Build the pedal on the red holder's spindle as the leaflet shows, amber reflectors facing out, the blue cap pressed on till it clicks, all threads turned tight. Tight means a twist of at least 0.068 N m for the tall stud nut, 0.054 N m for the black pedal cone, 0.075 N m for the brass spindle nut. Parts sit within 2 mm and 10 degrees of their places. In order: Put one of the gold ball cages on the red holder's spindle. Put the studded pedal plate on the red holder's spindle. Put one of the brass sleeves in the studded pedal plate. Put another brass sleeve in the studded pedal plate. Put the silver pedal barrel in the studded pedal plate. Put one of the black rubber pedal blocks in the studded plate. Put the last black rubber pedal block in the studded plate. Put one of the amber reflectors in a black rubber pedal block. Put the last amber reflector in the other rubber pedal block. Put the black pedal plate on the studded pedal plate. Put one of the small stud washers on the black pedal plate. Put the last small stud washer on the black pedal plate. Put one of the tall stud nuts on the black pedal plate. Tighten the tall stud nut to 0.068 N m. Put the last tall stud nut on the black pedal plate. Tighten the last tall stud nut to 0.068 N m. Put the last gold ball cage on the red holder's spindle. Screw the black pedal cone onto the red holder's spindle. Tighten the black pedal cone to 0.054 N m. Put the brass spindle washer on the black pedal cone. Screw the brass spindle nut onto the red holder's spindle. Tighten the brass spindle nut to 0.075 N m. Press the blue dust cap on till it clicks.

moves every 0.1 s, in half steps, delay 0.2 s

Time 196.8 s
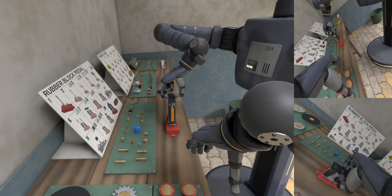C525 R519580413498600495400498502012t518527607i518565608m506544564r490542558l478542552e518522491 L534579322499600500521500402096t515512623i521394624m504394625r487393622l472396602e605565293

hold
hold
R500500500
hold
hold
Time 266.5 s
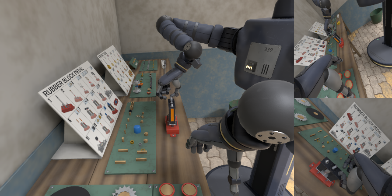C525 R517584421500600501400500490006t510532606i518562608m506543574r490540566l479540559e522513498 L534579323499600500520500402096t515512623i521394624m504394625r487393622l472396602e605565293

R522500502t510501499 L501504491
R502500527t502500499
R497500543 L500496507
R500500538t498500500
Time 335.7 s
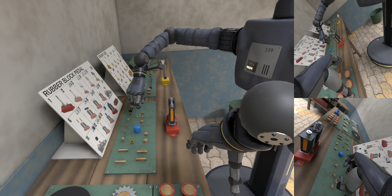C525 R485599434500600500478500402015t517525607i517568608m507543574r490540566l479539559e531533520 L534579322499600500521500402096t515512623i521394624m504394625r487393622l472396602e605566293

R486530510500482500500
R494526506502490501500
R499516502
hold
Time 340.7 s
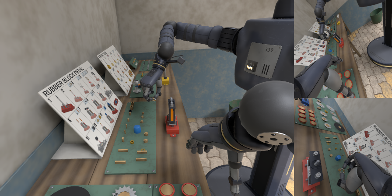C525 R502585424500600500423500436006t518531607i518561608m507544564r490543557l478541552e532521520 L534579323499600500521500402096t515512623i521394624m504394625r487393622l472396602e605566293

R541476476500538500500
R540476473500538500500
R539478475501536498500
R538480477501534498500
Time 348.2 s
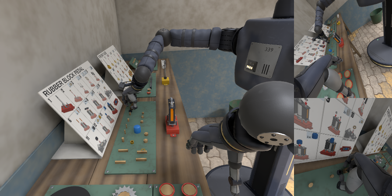C525 R471608450500600500432501573014t517526607i517568608m506543574r490541566l479539560e520529500 L534579322499600500521500402096t515512623i521394624m504394625r487393622l472396602e605565293

hold
hold
hold
R500506500
R500514500
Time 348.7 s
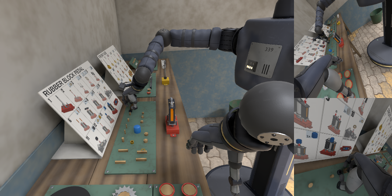C525 R471608450500600500432500573014t517526607i517568608m506543574r490541566l479539560e520530500 L534579322499600500521500402096t515512623i521394624m504394625r487393622l472396602e605565293

R500522500
R500522500
R500518500
R502512501
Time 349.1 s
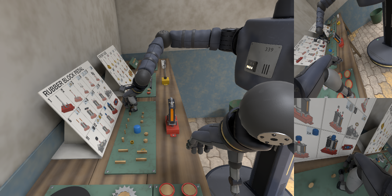C525 R471611450500600500432500573014t517526607i517568608m506543574r490541566l479539560e520531499 L534579322499600500521500402096t515512623i521394624m504394625r487393622l472396602e605565293

hold
hold
R500500500t500504500i500496500
Rt500505500i500495500
Ri500495500
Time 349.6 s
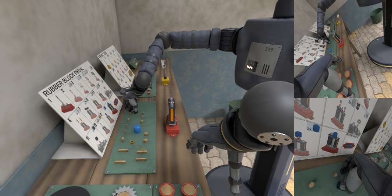C525 R471613450500600500432500573013t517527607i517567608m506543574r490541566l479539560e520533499 L534579322499600500521500402096t515512623i521394624m504394625r487393622l472396602e605565293

Ri501495500
Ri501495500
Rt501501500i501495500
Rt501499499i500499499
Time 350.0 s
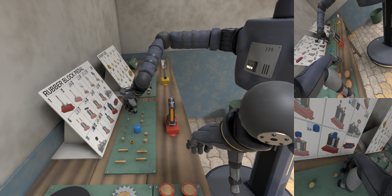C525 R471613450500600500432500573006t517531607i518562608m506543574r490541566l479539560e520533499 L534579322499600500521500402096t515512623i521394624m504394625r487393622l472396602e605565293

Rt501502498i500498498m500500498r500500498l500500498
Rt500504497i500497497m500500497r500500497
Ri500497498m500500497l501500497
Rt500504499i501495499m500500497r500500497
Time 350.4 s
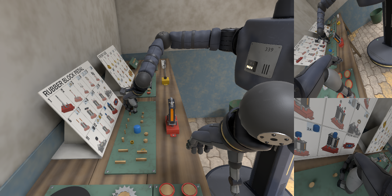C525 R471614450500600500432500573005t518532606i518560607m506543572r490541564l479539558e520533499 L534579322499600500521500402096t515512623i521394624m504394625r487393622l472396602e605565293

Rt500501500i501496499m500500497r500500497l501501497
Ri500497499m500500497
R500498500r500501498l500501498
R500492500m500501499
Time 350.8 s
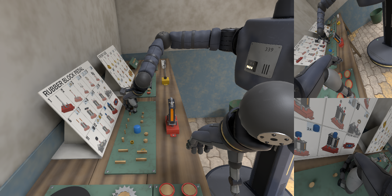C525 R471614450500600500432500573005t518532606i518560608m506543568r490540561l479540555e520533499 L534579322499600500521500402096t515512623i521394624m504394625r487393622l472396602e605565293

R500484500
R500478500e499484497
R504476498500498500500
R510478492500492500500
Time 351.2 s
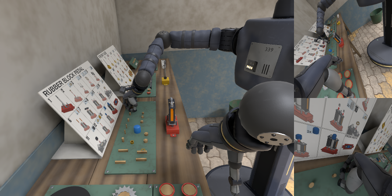C525 R471611450500600500432500573005t518532606i518560608m506544567r490541560l479540554e520531499 L534579323499600500521500402096t515512623i521394624m504394625r487393622l472396602e605565293

R516478489500486500500
R525476483500478500500
R534474476500472500500
R540474471500466500500
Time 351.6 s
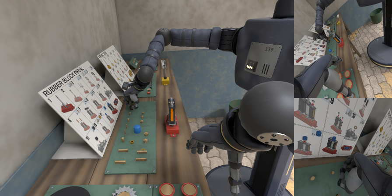C525 R473606448500600500426500568005t518532606i518560608m506544567r490541560l479540554e520529500 L534579322499600500521500402096t515512623i521394624m504394625r487393622l472396602e605565293

R541474469500464500500
R541472469501464498500
R541472469501464498500e507480511
R541472469500464500500e508478510
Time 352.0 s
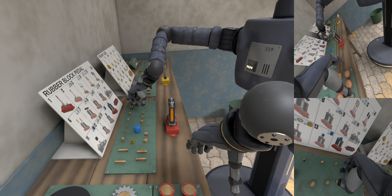C525 R483600441500600500410500544005t518532606i518560608m506544567r490541560l479540554e522525505 L534579322499600500521500402096t515512623i521394624m504394625r487393622l472396602e605565293

R541474469500464500500e508478510
R541472469498464499500
R540472471498466499500
R540472471500466500500
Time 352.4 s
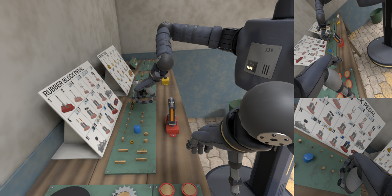C525 R492594434500600500402500517005t518532606i518560608m506544567r490541560l479540554e524520507 L534579322499600500521500402096t515512623i521394624m504394625r487393622l472396602e605566293

R541472469500464500500
R541472469500464500500
R541472469498464499500
R542472470499464497500e506482501
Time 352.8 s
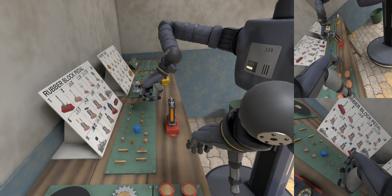C525 R500587427499600500400499491005t518532606i518560608m506544567r490541560l479540554e525518508 L534579322499600500521500402096t515512623i521394624m504394625r487393622l472396602e605566293

R542472470501464498500e504480500
R541472469500464500500t499500500m500500501r500500501l500500501e504482500
R541472469498464499500
R538472469498466499500
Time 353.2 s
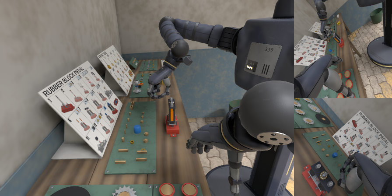C525 R509582421500600501406500467005t518532606i518560608m506544567r490541560l479540554e526515508 L534579323499600500521500402096t515512623i521394624m504394625r487393622l472396602e605566293

R536476473500468500500
R530484479500474500500
R521492485500480500500
R513506491
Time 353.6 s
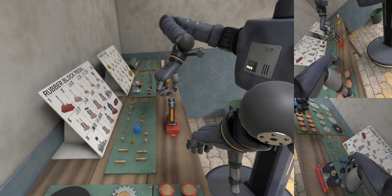C525 R517576415500600500418500443006t517532607i518560608m506544568r490541561l479540555e527512508 L534579322499600500521500402096t515512623i521394624m504394625r487393622l472396602e605566293

R505516496498496499500
R503514499
hold
hold
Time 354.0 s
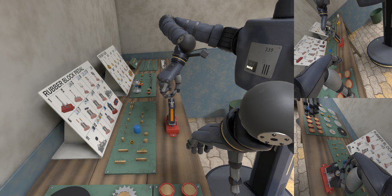C525 R519578413500600500421500439006t517532607i518560608m506544568r490541561l479540555e526513507 L534579322499600500521500402096t515512623i521394624m504394625r487393622l472396602e605566293

hold
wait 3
R499500502
R499502502
R499504502
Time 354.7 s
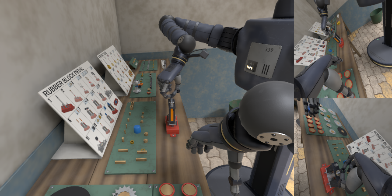C525 R519578413500600500421500439006t517532607i518560608m506544568r490541561l479540555e526513507 L534579322499600500521500402096t515512623i521394624m504394625r487393622l472396602e605566293

R500506500
R500506500
R502508501
R502508501
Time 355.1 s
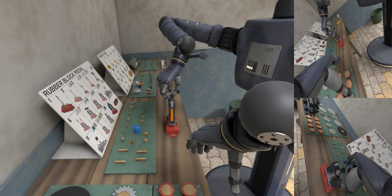C525 R519580413500600500421500439006t517532607i518560608m506544568r490541561l479540555e526514507 L534579322499600500521500402096t515512623i521394624m504394625r487393622l472396602e605566293

R500508500
R500508500e499496497
R500508500
R500506500
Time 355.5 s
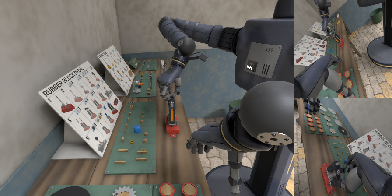C525 R519581414500600500421500439006t517532607i518560608m506544568r490541561l479540555e526515507 L534579323499600500521500402096t515512623i521394624m504394625r487393622l472396602e605566293

R500508500
R500508500
R500508500
hold
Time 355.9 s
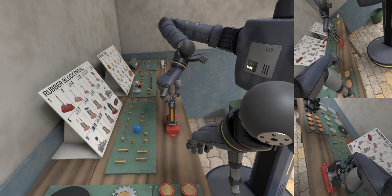C525 R519583414500600500421500439006t517532607i518560608m506544568r490541561l479540555e526515507 L534579322499600500521500402096t515512623i521394624m504394625r487393622l472396602e605566293

R500502500
R500502500
Ri500498500
Rt501502499
Ri501497499m500500499r499500499l500500499
hold
Rt501503498i501496498m500500498r500501498l500500498
R500502500500506500500t500504498i500495498m500500498r500501498
R502502501500542500500t500507497i501492497m500500497r500501498l500501498
R502502501503578499500r500501498e471488418
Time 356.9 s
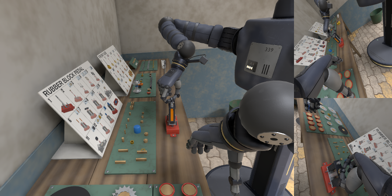C525 R519584414500600500420500439005t518532606i519560607m506544567r490542559l478540554e525515507 L534579323499600500521500402096t515512623i521394624m504394625r487393622l472396602e605566293

R503502499503596499500t501507497i502491496m500501498r500501498l500501498
R503502499502600501500e475490390
R503502499500600500500t501506497i501492497m500501499
R504502498500600500500i500493497e494480400
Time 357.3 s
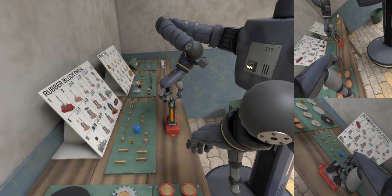C525 R519584414501600500400501492004t517533606i519560608m506545564r490543557l478542552e519513487 L534579322499600500521500402096t515512623i521394624m504394625r487393622l472396602e605566293

R504502498503600499500t501505497e510448400
R504500498503588499500t501504498i501495498e520442416
R501500498502526501500t500501499i500498499
R498500499500458500500t500499500i500501500e507480519
